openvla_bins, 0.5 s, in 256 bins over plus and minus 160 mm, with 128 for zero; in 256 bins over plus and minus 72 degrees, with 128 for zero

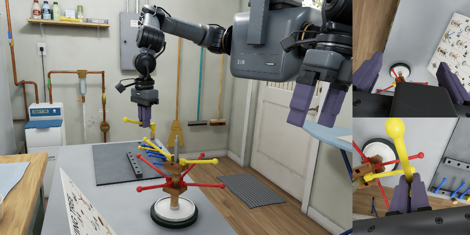R -111 20 930, -2 97 26, -70 -20 68, 8. L 258 4 502, -19 95 23, -83 -3 -55, 94. Base. Camera 550, 4 -97 -24

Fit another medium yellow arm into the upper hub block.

126 165 73 127 113 126 1 128 128 128 128 128 128 255 128 128 128
